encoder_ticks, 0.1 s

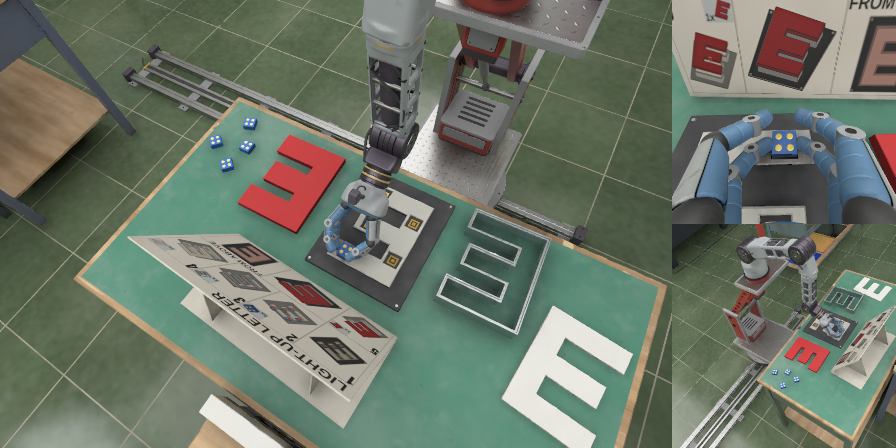R joints 4 67 117 -3 -59 90, 739 -27 45, 81 0 -59, 0 -100 0, 23, tips 18 -20 146, 18 20 146, -18 21 147, -18 -20 147. Torso joints 615. Base. Camera 994 173 801, -35 -29 -89, -52 85 -7
2089,2815,3384,2011,1381,3069,23,18,-20,146,18,20,146,-18,21,147,-18,-20,147,615,0,0,2048

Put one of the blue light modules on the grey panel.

2089,2817,3383,2011,1380,3069,24,18,-21,146,18,20,147,-18,9,142,-18,-8,142,615,0,0,2048
